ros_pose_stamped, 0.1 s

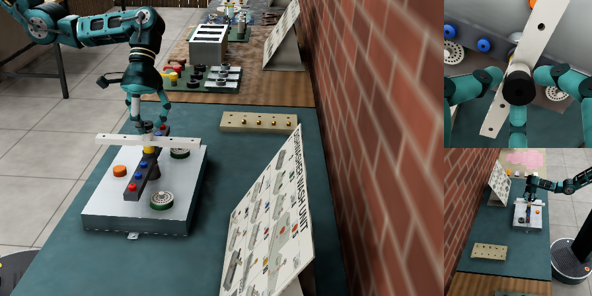R 466 -317 1004, 0 0 -100, 55 84 0, 37, tips 0 -26 152, 23 13 152, -24 14 152. Base. Camera 292 -1340 1504, 30 82 -49, 94 -35 0
pose: {position: {x: 0.4658, y: -0.3170, z: 1.0035}, orientation: {x: -0.287, y: -0.958, z: 0.002, w: 0.002}}
gripper: {position: 0.0372}
thumb: {thumb_x: 0.0000, thumb_y: -0.0258, thumb_z: 0.1523}
index: {index_x: 0.0232, index_y: 0.0134, index_z: 0.1521}
middle: {middle_x: -0.0244, middle_y: 0.0141, middle_z: 0.1525}
base: {forward: 0.0000, left: 0.0000, turn_left: 0.000}

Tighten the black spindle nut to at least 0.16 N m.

pose: {position: {x: 0.4659, y: -0.3169, z: 1.0037}, orientation: {x: -0.286, y: -0.958, z: 0.002, w: 0.001}}
gripper: {position: 0.0443}
thumb: {thumb_x: 0.0000, thumb_y: -0.0290, thumb_z: 0.1522}
index: {index_x: 0.0262, index_y: 0.0149, index_z: 0.1521}
middle: {middle_x: -0.0269, middle_y: 0.0157, middle_z: 0.1525}
base: {forward: 0.0001, left: 0.0000, turn_left: 0.000}
